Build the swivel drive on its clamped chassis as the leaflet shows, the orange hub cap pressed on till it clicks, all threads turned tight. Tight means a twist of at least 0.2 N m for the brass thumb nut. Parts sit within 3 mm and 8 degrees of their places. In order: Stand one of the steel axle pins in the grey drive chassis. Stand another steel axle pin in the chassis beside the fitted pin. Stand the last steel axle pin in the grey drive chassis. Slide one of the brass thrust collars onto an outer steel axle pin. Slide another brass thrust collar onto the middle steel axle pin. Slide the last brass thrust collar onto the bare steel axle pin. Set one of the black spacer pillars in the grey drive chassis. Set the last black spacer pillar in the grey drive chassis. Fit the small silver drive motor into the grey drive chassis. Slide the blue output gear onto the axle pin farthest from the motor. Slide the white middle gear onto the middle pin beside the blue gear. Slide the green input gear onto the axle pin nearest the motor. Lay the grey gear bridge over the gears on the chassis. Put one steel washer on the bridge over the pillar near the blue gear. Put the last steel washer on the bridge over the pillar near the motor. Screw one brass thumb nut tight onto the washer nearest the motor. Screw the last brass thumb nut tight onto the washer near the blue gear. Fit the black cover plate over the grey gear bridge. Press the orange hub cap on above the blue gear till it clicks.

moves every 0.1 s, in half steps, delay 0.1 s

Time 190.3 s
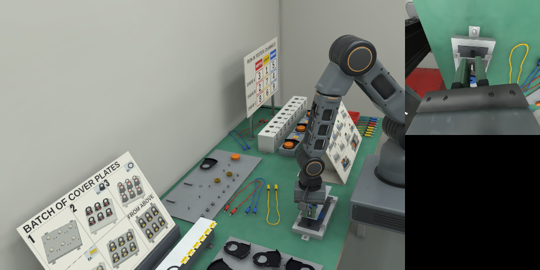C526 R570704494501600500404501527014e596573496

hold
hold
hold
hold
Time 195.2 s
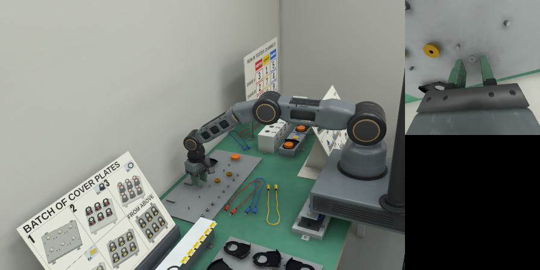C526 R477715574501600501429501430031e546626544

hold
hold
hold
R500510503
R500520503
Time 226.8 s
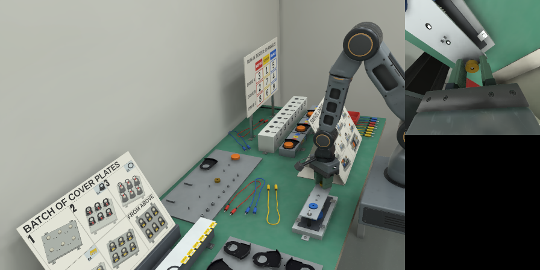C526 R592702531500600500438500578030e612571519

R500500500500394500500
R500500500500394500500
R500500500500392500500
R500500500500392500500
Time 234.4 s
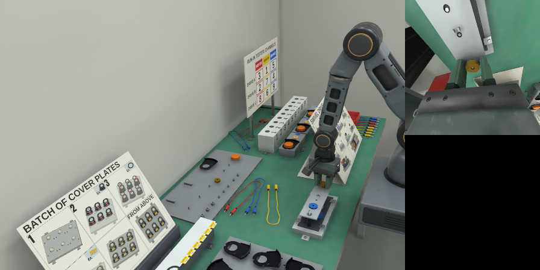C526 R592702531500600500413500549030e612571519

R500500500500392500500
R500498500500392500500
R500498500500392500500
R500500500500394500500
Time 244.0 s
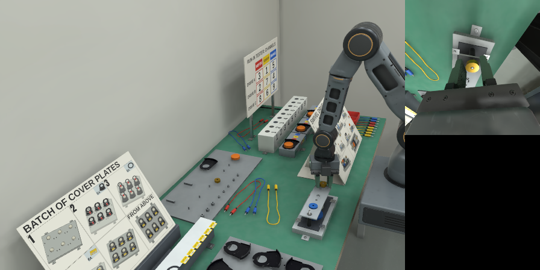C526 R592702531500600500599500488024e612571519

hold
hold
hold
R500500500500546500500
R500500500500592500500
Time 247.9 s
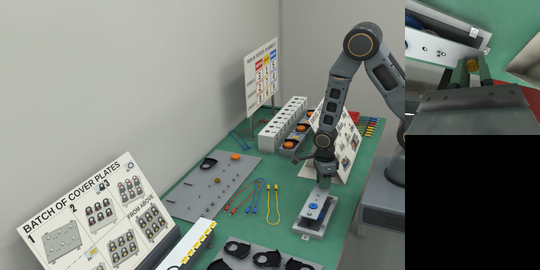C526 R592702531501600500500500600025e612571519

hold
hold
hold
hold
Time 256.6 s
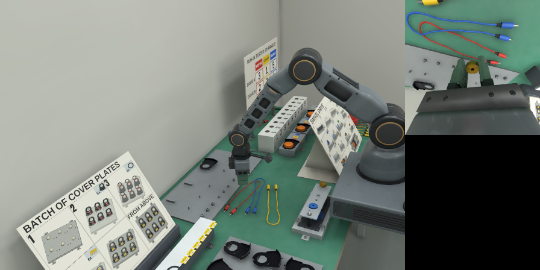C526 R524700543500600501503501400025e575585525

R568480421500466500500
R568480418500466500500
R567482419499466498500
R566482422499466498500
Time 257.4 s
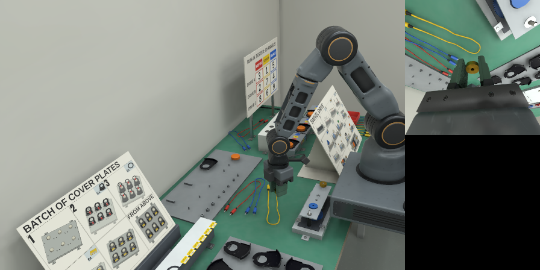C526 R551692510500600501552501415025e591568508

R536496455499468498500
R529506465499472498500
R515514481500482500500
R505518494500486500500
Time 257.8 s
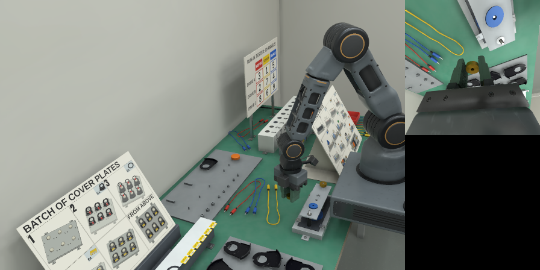C526 R557693503500600501568501426025e594567504

R502512499500454500500
R499504498500412500500
R499500498500392500500
R498500501500386500500
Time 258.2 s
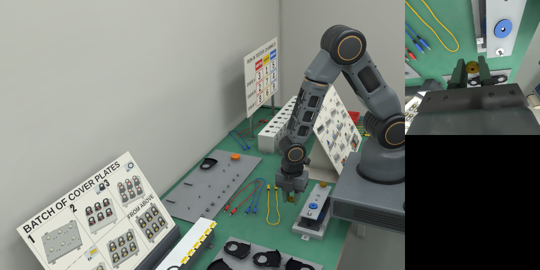C526 R557695502500600501596500471025e592568504

R498500501500386500500
R500500500500386500500
R500500500500386500500
R500500500500386500500
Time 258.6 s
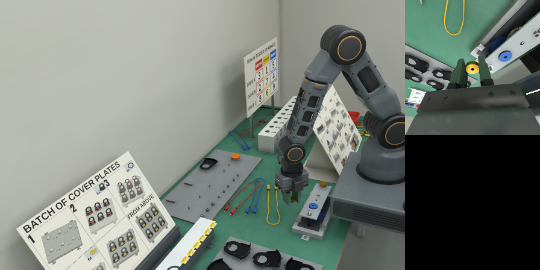C526 R557695502500600500586500551025e592568504

R500500500500384500500
R500500500500392500500
R500500500500432500500
hold
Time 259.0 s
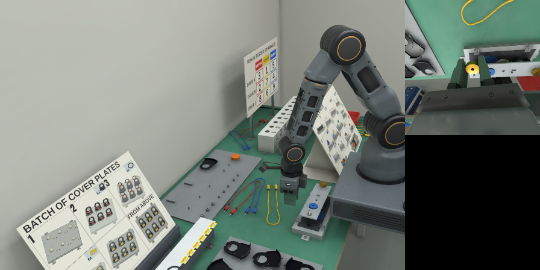C526 R557695502500600500532500595025e592568504

R500498500500496500500
hold
hold
R500500500 B499500500
B490500500
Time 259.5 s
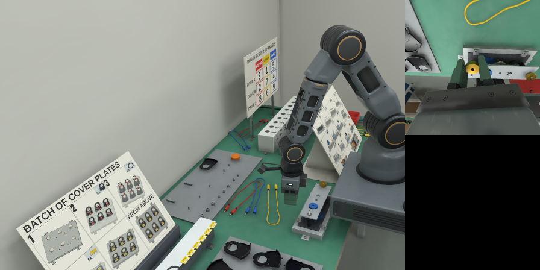C526 R557695502500600500530500595025e592568504

B476500500
B465500500
R503498498501500502500 B464500500
B474500500
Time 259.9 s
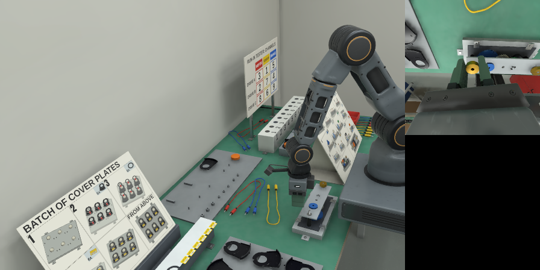C526 R566695497500600500531500595025e603568498

hold
hold
hold
hold
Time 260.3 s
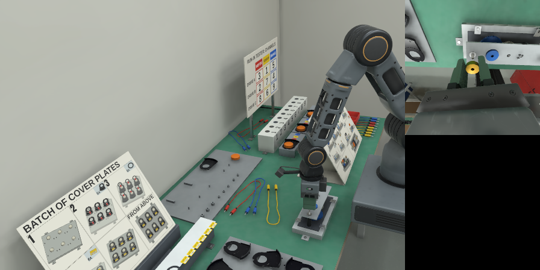C526 R569695495500600500530500595025e605568497

hold
hold
hold
hold
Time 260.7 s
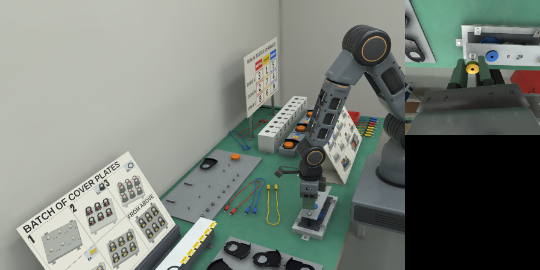C526 R569695495500600500530500595025e605568497

hold
hold
R502514499
R502526499
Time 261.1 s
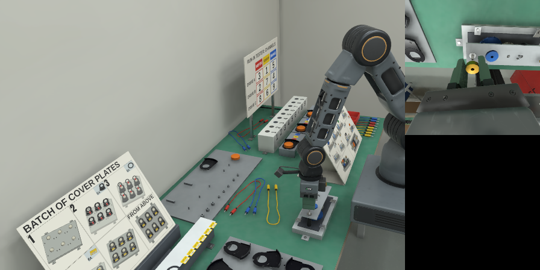C526 R570696495500600500530500595025e604568497

R502526499
R500516500
R500512500
R500512500
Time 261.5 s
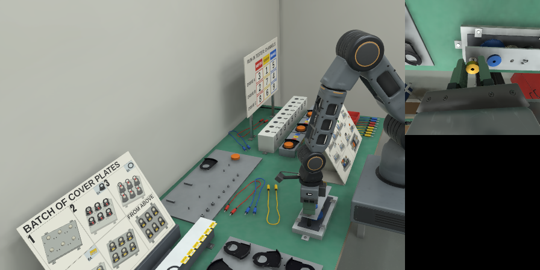C526 R570700494500600500530500595025e600571496

R500512500
R500508500
hold
R500502500
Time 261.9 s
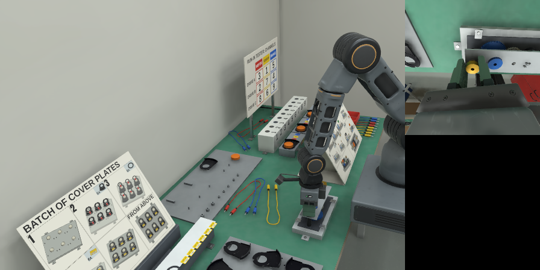C526 R570702494500600500530500595025e598572496

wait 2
R500502500500544500500
R500502500500588500500
R500502500500606500500
R500502500500608500500
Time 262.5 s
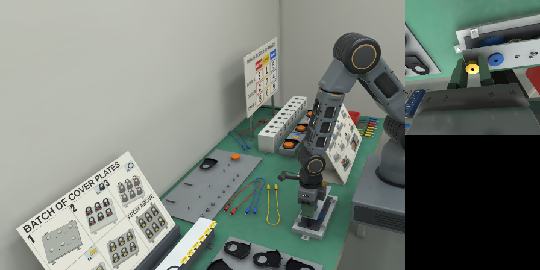C526 R570702494500600500565500576025e598572496

R501502502500608500500
R501502502500608500500
R501502502500608500500
R501502502500610500500
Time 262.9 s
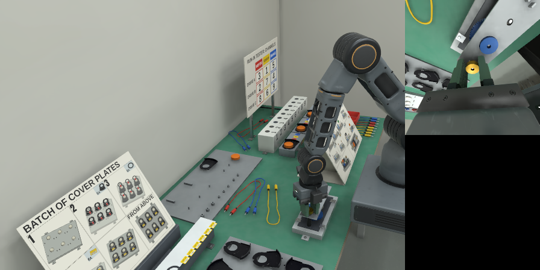C526 R570702495500600501600500508025e598572496

R501502502500610500500
R501502502500608500500
R501502502500608500500
R501502502500610500500
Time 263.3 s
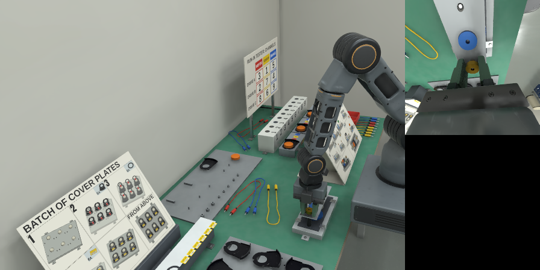C526 R570702495500600501576500435025e598572496

R501502502500608500500
R501502502500608500500
R501502502500608500500
R501502502500608500500
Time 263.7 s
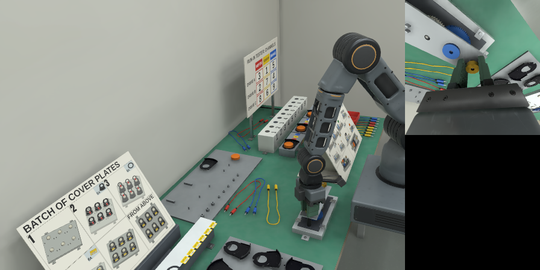C526 R570702494501600500508500400025e598572496

R501502502500610500500
R501502502500610500500
R501502502500608500500
R501502502500610500500
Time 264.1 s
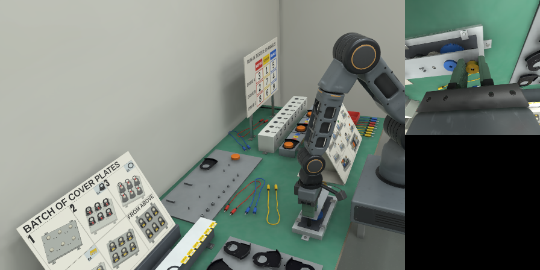C526 R570702494501600500436500423025e598572496

R501502502500610500500
R501502502500608500500
R501502502500610500500
R501502502500608500500
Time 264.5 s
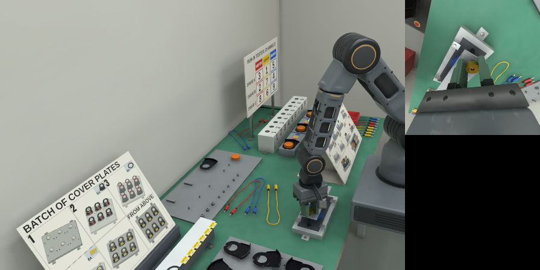C526 R570702494500600500400500492025e598572496

R500500500500610500500
R500500500500610500500
R500500500500606500500
R500502500500600500510
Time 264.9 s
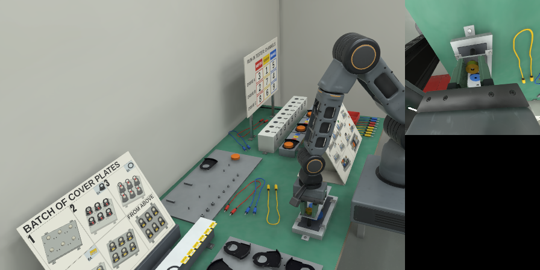C526 R570702494500600500424500565025e598572496

R500500500500564500505
R500500500500524500500
hold
hold
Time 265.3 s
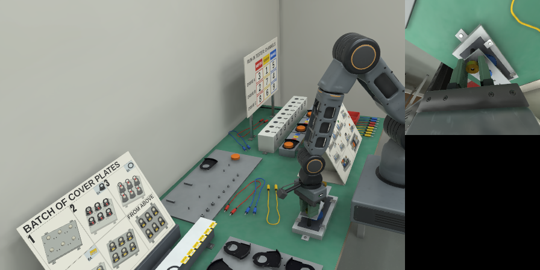C526 R570702494500600500454500589030e598572496

hold
hold
hold
R501500502500456500500
R501500502500414500500
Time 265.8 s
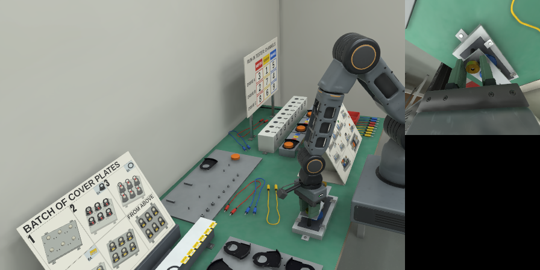C526 R570702494500600500444500583030e598572496

R500500500500396500500
R502500499500394500500
R502500499500392500500
R501500502500392500500
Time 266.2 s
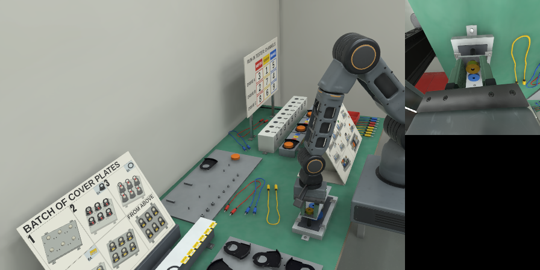C526 R570702494500600500402500520030e598572496

R501500502500392500500
R501500502500394500500
R500500500499392498500
R500500500499394498500
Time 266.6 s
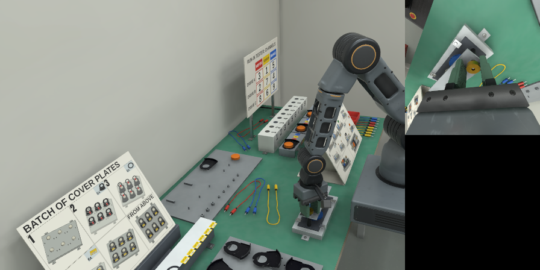C526 R570702494501600500416501445030e598572496

R501500502500392500500
R501500502500392500500
R500500500500392500500
R498500501500392500500
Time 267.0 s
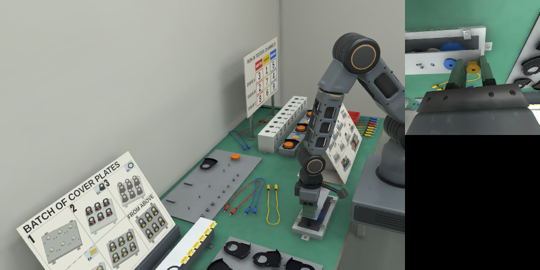C526 R570702495501600500480500402030e598572496

R498500501500392500500
R500500500500394500500
R500500500500394500500
R500500500500392500500
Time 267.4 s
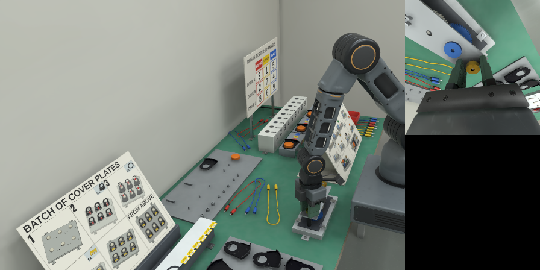C526 R570702495501600501555500417030e598572496

R498498501500394500500
R498500501500392500500
R500500500500394500500
R500500500500392500500
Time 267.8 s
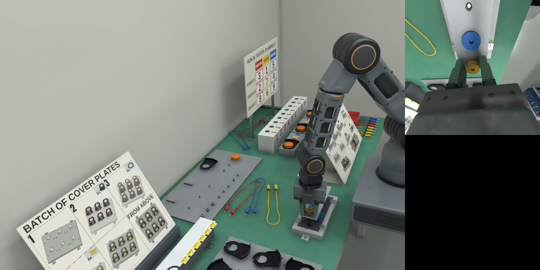C526 R570702495500600501598500480030e598572496

R500498500500392500500
R500500500500392500500
R500500500500392500500
R500500500499394498500
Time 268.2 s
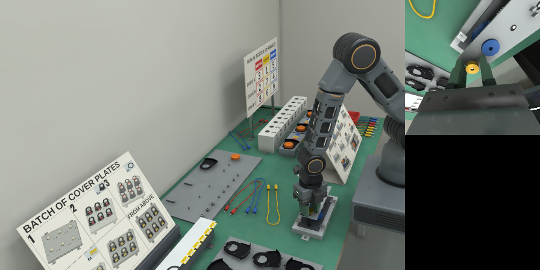C526 R570702495500600501583500556030e598572496

R500500500499394498500
R500500500500400500500
R500500500500436500500
hold
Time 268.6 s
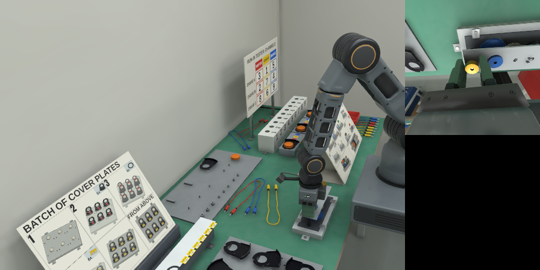C526 R570702495500600500532500595030e598572496

R500500500
R500500500500500500470
hold
hold
hold
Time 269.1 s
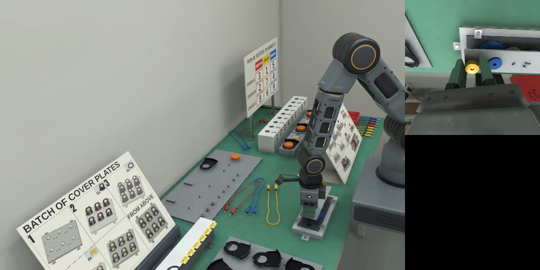C526 R570702494501600500530500595025e598572496

hold
hold
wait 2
R501500502500544500500
R501500502500588500500
